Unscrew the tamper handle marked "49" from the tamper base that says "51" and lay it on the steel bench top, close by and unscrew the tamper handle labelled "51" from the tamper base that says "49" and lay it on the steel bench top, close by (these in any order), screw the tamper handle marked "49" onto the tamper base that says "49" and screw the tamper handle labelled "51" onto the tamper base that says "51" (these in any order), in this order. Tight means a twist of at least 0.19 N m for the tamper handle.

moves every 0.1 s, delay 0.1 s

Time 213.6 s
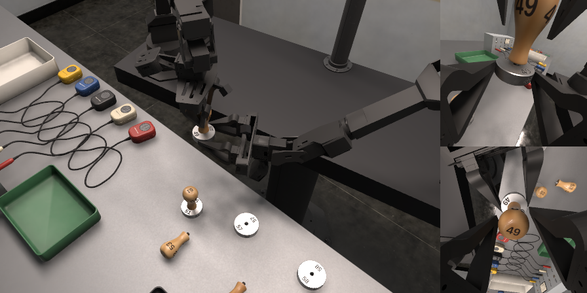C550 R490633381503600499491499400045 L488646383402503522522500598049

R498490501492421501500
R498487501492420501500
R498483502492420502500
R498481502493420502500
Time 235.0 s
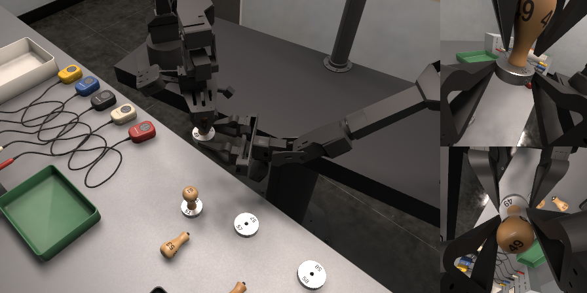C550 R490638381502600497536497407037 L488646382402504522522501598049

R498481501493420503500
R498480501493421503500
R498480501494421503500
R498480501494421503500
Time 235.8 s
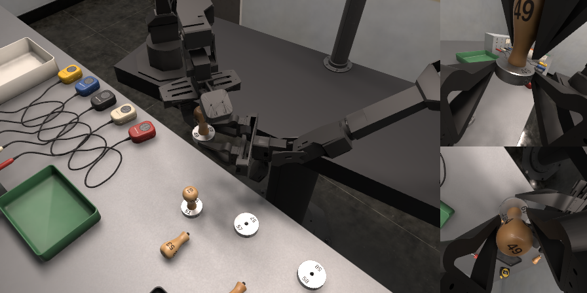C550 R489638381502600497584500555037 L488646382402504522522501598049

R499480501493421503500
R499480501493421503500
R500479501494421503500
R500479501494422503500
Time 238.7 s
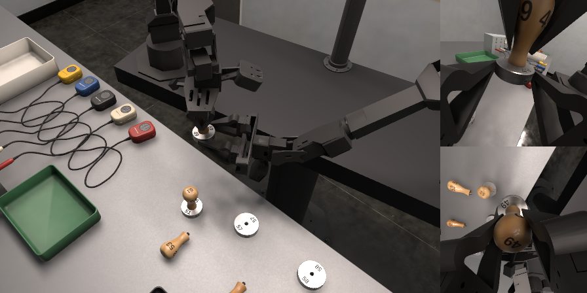C550 R490638381502600498526502597026 L488646383403504522522503597049

R498489499499580497500
R498489499499580497500
R499489499499580497500
R499489500499580496500
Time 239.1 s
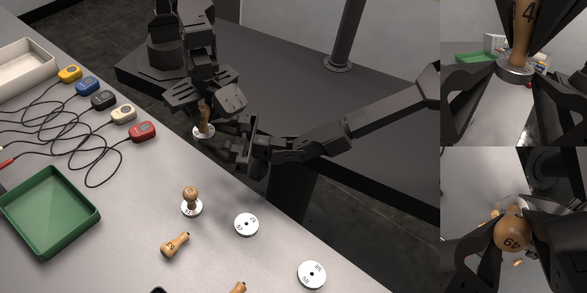C550 R490638381502600498586500550026 L488646383403503522522503597049

R499489500499579496500
R500489500499579496500
R500489499499579496500
R500489499499580496500
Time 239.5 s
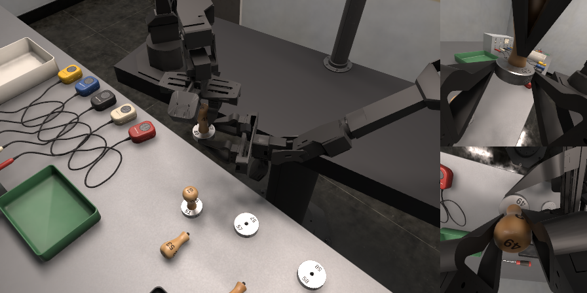C550 R489638381502600497589498454025 L488646383403503522522502597049

R500489499499580496500
R501489499499579496500
R501488499498579496500
R501488499498579496500
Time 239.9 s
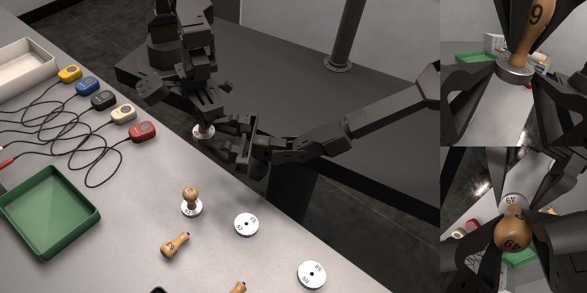C550 R489638381501600498520497402025 L488646383403503522522502598049

R501488500498579496500
R502488500498579496500
R502488499498575496500
R501488500497555497500
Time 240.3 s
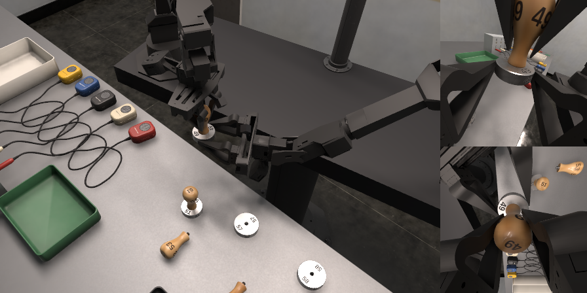C550 R489638381501600498437499423025 L488646383402503522522502598049

hold
hold
R501487500
R501487500497501499500
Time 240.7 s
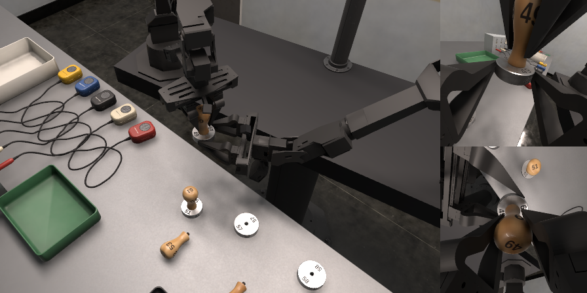C550 R489638381502600497413500450025 L488646382402503522522502598049

hold
hold
R501487500497501499512
hold
hold
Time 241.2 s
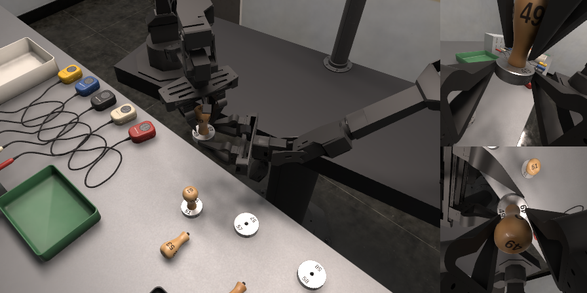C550 R489638381502600497413500451037 L488646382402503522522501598049

hold
R501487500497496499500
R501490500497476500500
R502493500498452501500
R502493500498434502500
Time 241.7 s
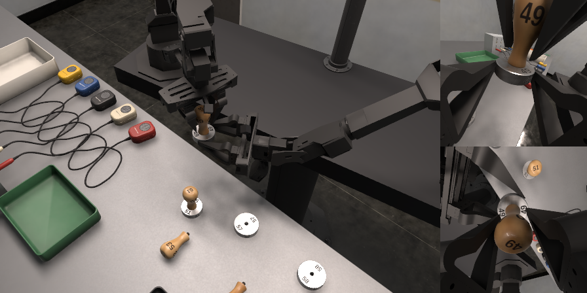C550 R489638381502600497419500441037 L488646382402503522522501598049

R503492500498426502500
R503492499497425502500
R503492498497424502500
R503493498497425502500
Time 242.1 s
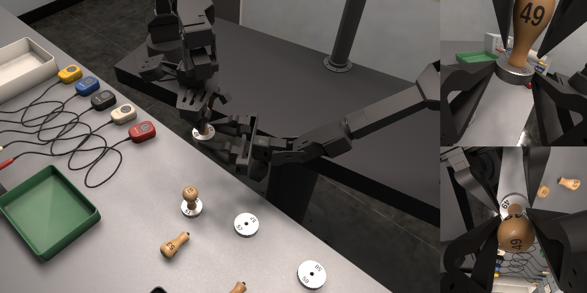C550 R490638381501600498487498401037 L488646382402503522522501598049

R503493497497425502500
R502493498497425502500
R502493498497424502500
R501493498497424502500
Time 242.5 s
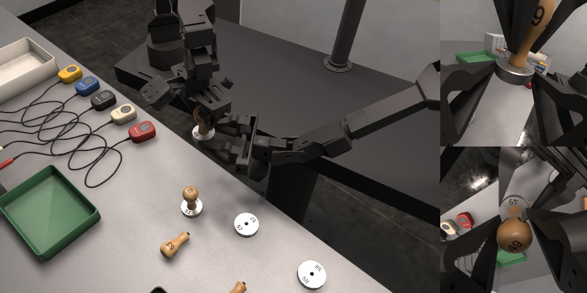C550 R490638381501600497573497432037 L488646382402504522522501598049

R501493498498424502500
R501494498498425502500
R501494498498425502500
R501494498497425502500
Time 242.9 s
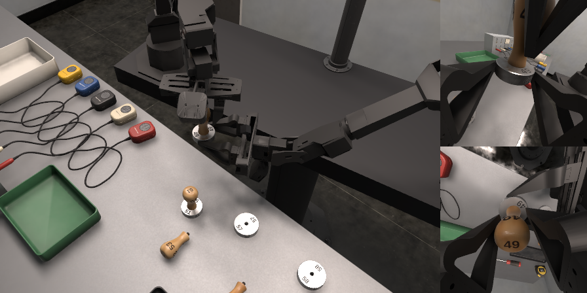C550 R490637381501600498600499510037 L488646382402504522522501598049

R501494498497429502500
R501494498497448501500
hold
R501494498498488500500
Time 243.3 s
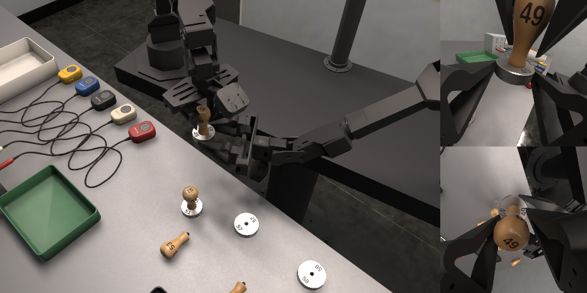C550 R490637381501600498574501567037 L488646382402504522522501598049

hold
hold
R501494498498500500463
hold
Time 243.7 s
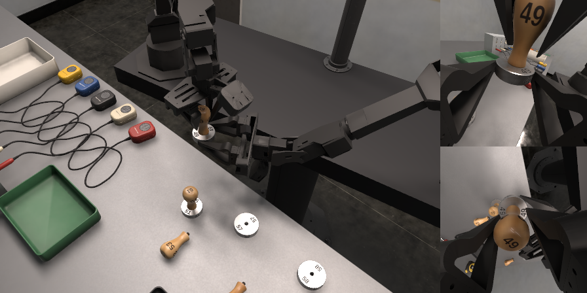C550 R490637381501600498572501570032 L488646382402504522522501598049

hold
hold
R502494499498504499500
R502494499499523499500
R502494499499546499500
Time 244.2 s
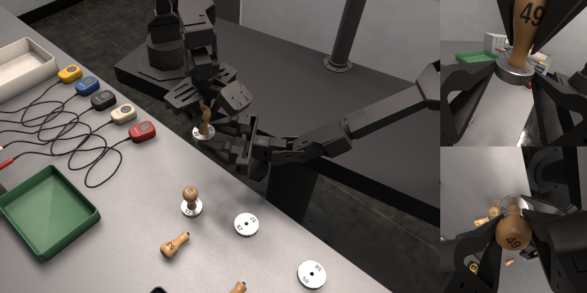C550 R490637381501600498573501568026 L488646383402504522522501598049

R502494499499564500500
R502494499499572500500
R502493499499573500500
R503493499498574500500
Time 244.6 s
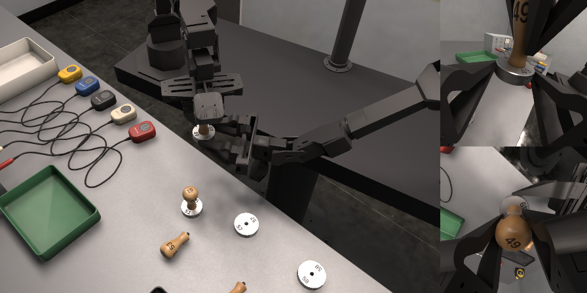C550 R490638381499600498600501496026 L488646383402504522522501598049

R503493499498574499500
R503493498497574499500
R503493498497574498500
R503493498496573498500
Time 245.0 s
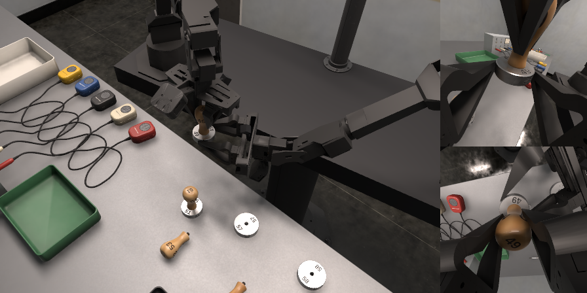C550 R490638381498600499564501423026 L488646383402504522522501598049

R503492498496573497500
R504492498496574497500
R503492498496575497500
R503492498495576497500
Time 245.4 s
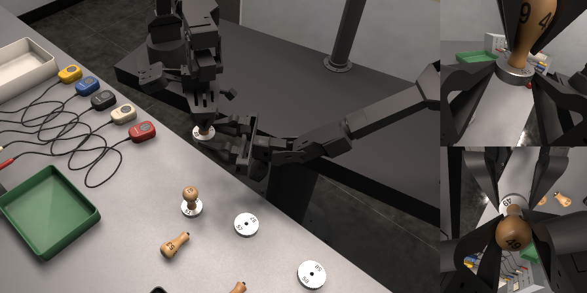C550 R490638381497600499489499401027 L488646383402504522522501598049

R502492498495576497500
R502491498495573497500
R501491499496554498500
hold
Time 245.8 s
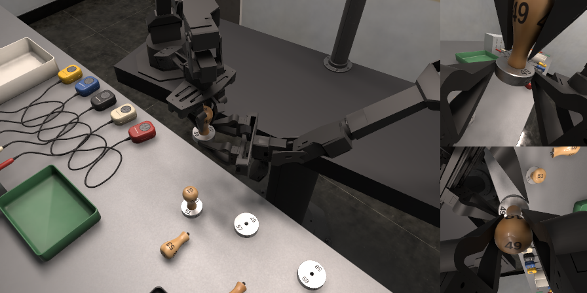C550 R490638380498600499423497437026 L488646382402503522522501598049

R500490499497513499500
hold
R500490499497504499528
hold
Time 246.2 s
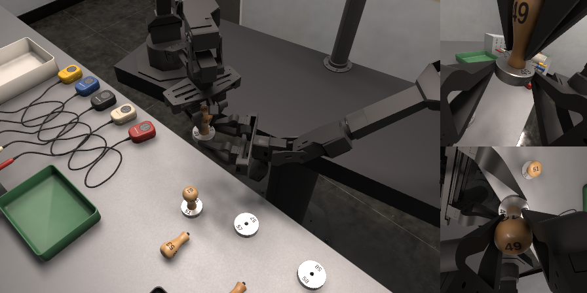C550 R490638380498600499417497445042 L488646382402503522522501598049

hold
hold
R500489499497498499500
R500486500493487500500
R500481500489472502500
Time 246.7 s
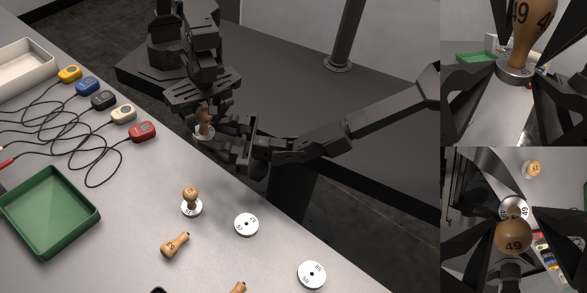C550 R490638380498600498417497445053 L488646382402503522522501598049

R500478501485458504500
R500471501481448506500
R501471501480443509500
R501472500480442512500
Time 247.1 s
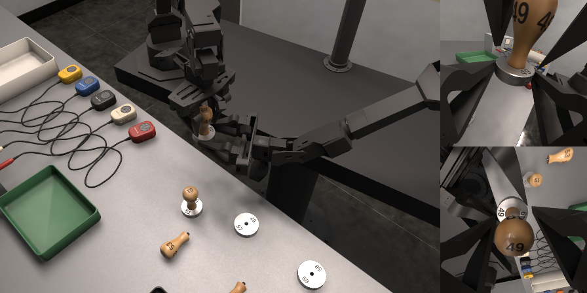C550 R490638380496599487449487415053 L488646382402503522522501598049

R501473500480442515500
R500474500480443518500
R500474500480444521500
R500474500481444523500
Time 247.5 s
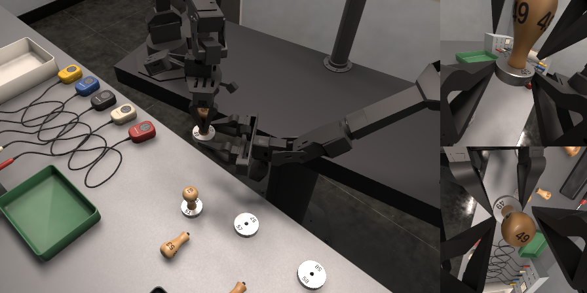C550 R490636379494595470505471405053 L488646382402503522522501598049

R501474500481445526500
R501475501482447528500
R501475501482449531500
R501475501482450533500
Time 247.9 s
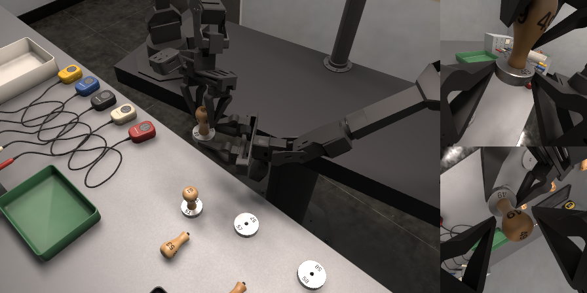C550 R490634379493588452566468432053 L488646382402503522522501598049

R501475501482452535500
R501475502483456534500
R501477502486469525500
hold
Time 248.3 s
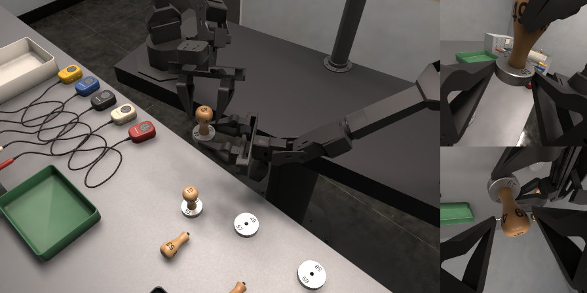C550 R490632379491577437598494480053 L488646382402503522522501598049

hold
R500482502495497500500
R500482502496498499500
hold
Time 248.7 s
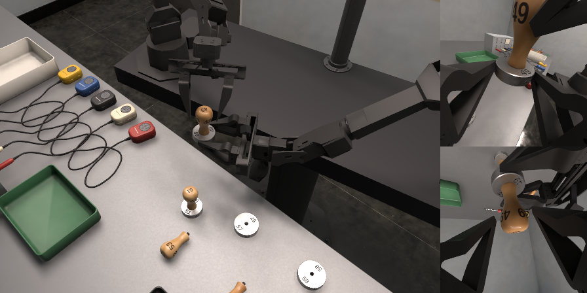C550 R490631379492573432600506494053 L488646382402503522522501598049

hold
R500478501495500498500
R500475500
R500473499
R500472499
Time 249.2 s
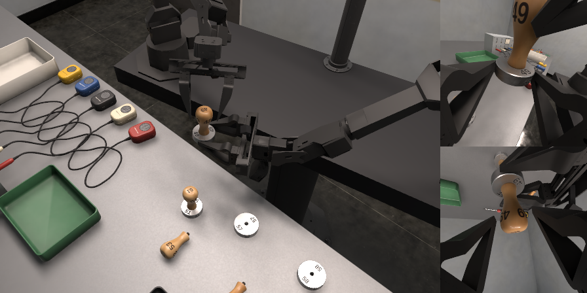C550 R491631379492573432600506495053 L488646382402503522522501598049

R500474499494500498500
hold
hold
hold
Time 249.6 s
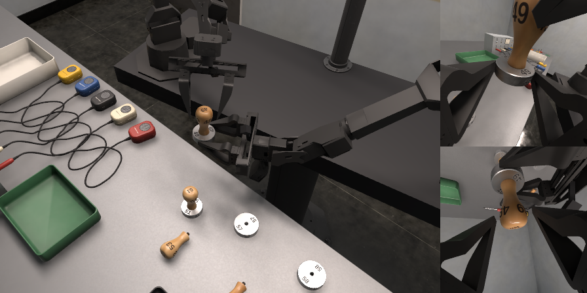C550 R490629378491572432600507495053 L488646382402503522522501598049

R500477500495500498460
R500478501495500498460
R500478501495500498465
hold
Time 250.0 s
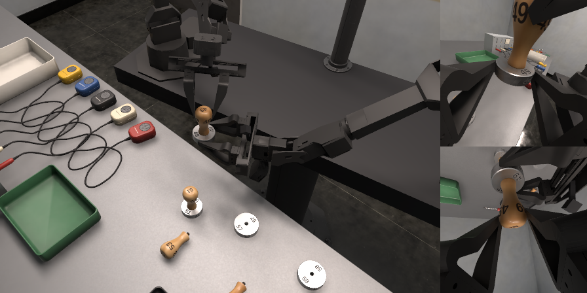C550 R490629378491572432600507494033 L488646382402503522522501598049

hold
hold
L500480500500500504517
hold
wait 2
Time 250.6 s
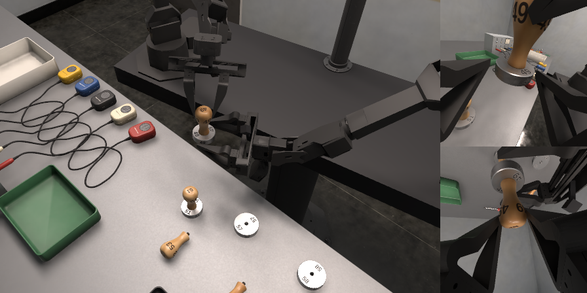C550 R490629378491572431600507494033 L488646382402503522522501598066

L504476498500500505500
L512471495500500506500
L525469492
L540465487
R504483496495499498500 L552465485
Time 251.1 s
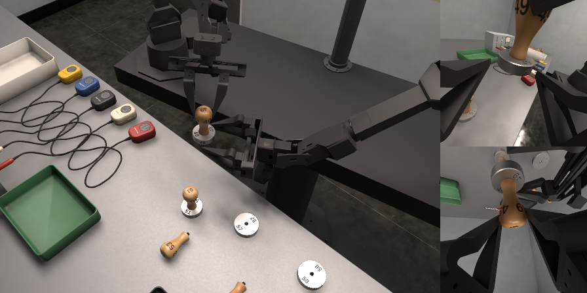C550 R490629378491572431600507494033 L494647381402504522522500598066

R509493488496496499500 L561470484
R518503477497493499500 L565473485
R529513465498490500500 L565475486
R536520457498488499500 L566475486
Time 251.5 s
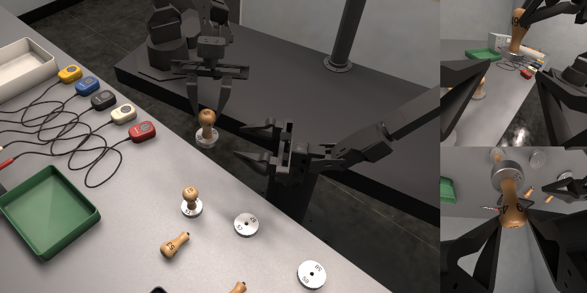C550 R494632374495572431600507500033 L512646377402503522522500598066

R539521452498487498500 L567477486
R541522449497487498500 L570479486
R543521447497487498500 L571481486
R543521446497487498500 L569483487
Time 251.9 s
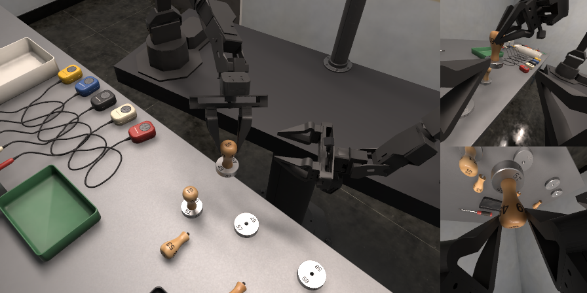C550 R506642360505573431599507514033 L532645372402502522522500598066

R543521446497487497500 L565485486500500504500
R542521446496488497500 L553487488
R541520446497488497500 L534487491
R539519449497489497500 L518487496
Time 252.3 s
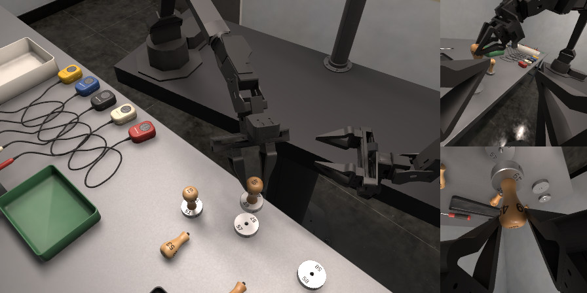C550 R519652345515572432596506527033 L549645369402502522522500598066

R536517454497489498500
R529517463496491497500
R521519472496493497500
R513519482496495497500
